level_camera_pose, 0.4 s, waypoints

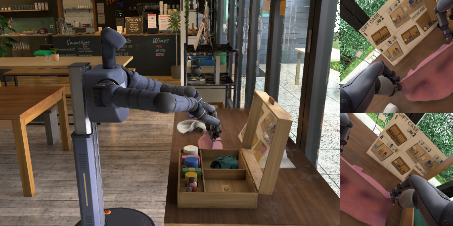R 220 649 1659, 10 100 1, 99 -10 5, 0, tips 16 38 126, 26 49 125, 9 52 127, -10 43 56, -22 42 51. L 225 651 1872, 9 100 -1, -98 9 16, 0, tips 15 -37 125, 23 -50 126, 3 -52 126, -10 -43 56, -22 -42 51. Base. Camera 743, 0 30 95, 100 2 0
R555662665510600501599490505000t500500500i500500500m500500500r500500500l500500500 L556663718509600499402509516000t500500500i500500500m500500500r500500500l500500500 B500500500

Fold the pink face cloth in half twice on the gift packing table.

R550652664516599501599484504000t502526489i494488495m496487493l501499500 L552652718516599498402516514000t503475491i498511496m502511494l501501500
